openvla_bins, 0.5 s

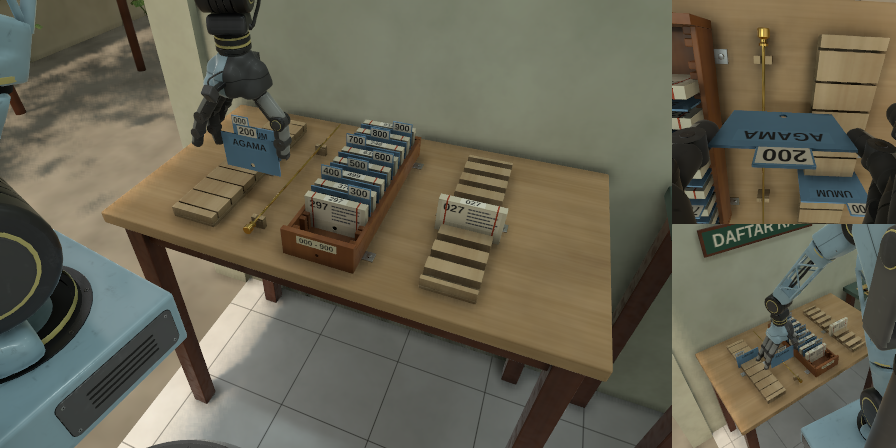R -168 -161 898, 2 76 65, -92 -25 32, 121, tips 0 -74 176, 30 100 174, 0 71 179, -30 106 171. Base. Camera 613, -2 -76 -64

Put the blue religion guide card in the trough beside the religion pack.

204 149 76 129 128 129 179 128 128 128 128 128 128 128 128 128 128 128 128 128 128 128
